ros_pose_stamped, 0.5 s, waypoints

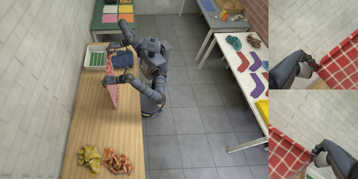R 447 -70 503, 47 -18 -86, 81 -30 50, 0, tips 15 48 121, 20 58 126, 3 54 124, -13 51 122, -28 53 110. L 587 211 490, 42 -26 -87, -74 46 -49, 0, tips 16 -48 120, 22 -59 126, 4 -53 124, -12 -51 122, -28 -53 109. Base. Camera 660 885 1423, -23 -48 -85, -90 44 -1
right_pose: {position: {x: 0.4468, y: -0.0705, z: 0.5031}, orientation: {x: 0.793, y: 0.551, z: 0.148, w: 0.215}}
right_gripper: {position: 0.0000}
right_thumb: {thumb_x: 0.0151, thumb_y: 0.0478, thumb_z: 0.1212}
right_index: {index_x: 0.0203, index_y: 0.0577, index_z: 0.1257}
right_middle: {middle_x: 0.0034, middle_y: 0.0545, middle_z: 0.1240}
right_ring: {ring_x: -0.0126, ring_y: 0.0507, ring_z: 0.1220}
right_little: {little_x: -0.0278, little_y: 0.0525, little_z: 0.1095}
left_pose: {position: {x: 0.5865, y: 0.2110, z: 0.4902}, orientation: {x: -0.470, y: 0.845, z: -0.223, w: 0.123}}
left_gripper: {position: 0.0000}
left_thumb: {thumb_x: 0.0158, thumb_y: -0.0481, thumb_z: 0.1204}
left_index: {index_x: 0.0223, index_y: -0.0592, index_z: 0.1259}
left_middle: {middle_x: 0.0042, middle_y: -0.0535, middle_z: 0.1243}
left_ring: {ring_x: -0.0122, ring_y: -0.0509, ring_z: 0.1217}
left_little: {little_x: -0.0277, little_y: -0.0529, little_z: 0.1094}
base: {forward: 0.0000, left: 0.0000, turn_left: 0.000}

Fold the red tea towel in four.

right_pose: {position: {x: 0.5032, y: -0.0988, z: 0.4616}, orientation: {x: 0.793, y: 0.551, z: 0.149, w: 0.215}}
right_thumb: {thumb_x: 0.0185, thumb_y: 0.0687, thumb_z: 0.1102}
right_index: {index_x: 0.0194, index_y: 0.0404, index_z: 0.1183}
right_middle: {middle_x: 0.0040, middle_y: 0.0492, middle_z: 0.1213}
right_ring: {ring_x: -0.0126, ring_y: 0.0507, ring_z: 0.1221}
right_little: {little_x: -0.0277, little_y: 0.0525, little_z: 0.1095}
left_pose: {position: {x: 0.6425, y: 0.1823, z: 0.4498}, orientation: {x: -0.470, y: 0.844, z: -0.224, w: 0.124}}
left_thumb: {thumb_x: 0.0182, thumb_y: -0.0671, thumb_z: 0.1102}
left_index: {index_x: 0.0200, index_y: -0.0398, index_z: 0.1177}
left_middle: {middle_x: 0.0040, middle_y: -0.0490, middle_z: 0.1211}
